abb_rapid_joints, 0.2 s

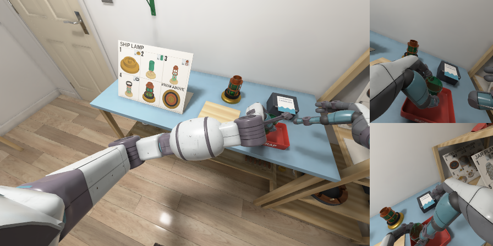R joints 40 77 -21 135 27 -56 124, 660 -314 202, 52 56 -64, 73 -69 -1, 111, tips 21 -8 153, 33 124 155, 9 124 155. L joints 69 15 -64 113 -1 -76 115, 690 -218 95, 31 -70 -64, -91 -41 0, 51, tips 21 -19 153, 30 -90 154, 5 -91 154. Torso joints 423. Base. Camera 214 21 569, 60 18 -78, 28 -96 0
T_ROB_R: MoveAbsJ [40.3,77.4,-20.6,135.4,27.0,-55.8,124.3], vmax, fine, tool0;
T_ROB_R: g_MoveTo 111.5;
T_ROB_R: Set_thumb [21.1,-7.8,153.3];
T_ROB_R: Set_index [33.4,124.2,154.5];
T_ROB_R: Set_middle [9.4,123.9,154.7];
T_ROB_L: MoveAbsJ [68.8,14.8,-64.1,112.8,-0.9,-75.8,115.5], vmax, fine, tool0;
T_ROB_L: g_MoveTo 50.5;
T_ROB_L: Set_thumb [21.3,-19.4,153.2];
T_ROB_L: Set_index [30.2,-89.9,154.4];
T_ROB_L: Set_middle [5.3,-90.8,154.4];
Set_torso [422.8];
Set_base [0.0,0.0,0.0];

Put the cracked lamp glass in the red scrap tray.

T_ROB_R: MoveAbsJ [40.3,77.5,-20.5,135.5,27.0,-55.8,124.4], vmax, fine, tool0;
T_ROB_R: g_MoveTo 111.6;
T_ROB_R: Set_thumb [21.1,-7.5,153.3];
T_ROB_R: Set_index [33.6,123.5,154.5];
T_ROB_R: Set_middle [9.4,124.1,154.6];
T_ROB_L: MoveAbsJ [67.8,15.1,-64.7,111.9,-2.2,-74.2,116.1], vmax, fine, tool0;
T_ROB_L: g_MoveTo 35.9;
T_ROB_L: Set_thumb [22.5,-35.2,151.1];
T_ROB_L: Set_index [30.0,-80.8,152.7];
T_ROB_L: Set_middle [5.5,-83.5,152.5];
Set_base [0.2,0.0,0.0];
